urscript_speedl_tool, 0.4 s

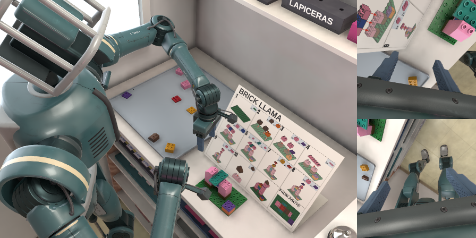R -29 905 586, -6 96 27, -8 26 -96, 110. L 90 996 884, 2 100 -1, -54 0 -84, 68. Base. Camera 1120, -1 71 71, 100 1 0

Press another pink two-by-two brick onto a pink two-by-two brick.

speedl(in_tool([0.000, 0.000, 0.000, 0.00, 0.00, 0.00]), a=5) # right
rq_move(0) # right
speedl(in_tool([-0.174, -0.165, 0.017, 0.03, 0.04, -0.70]), a=5) # left
rq_move(154) # left
set_base([0.000, 0.000, 0.000])
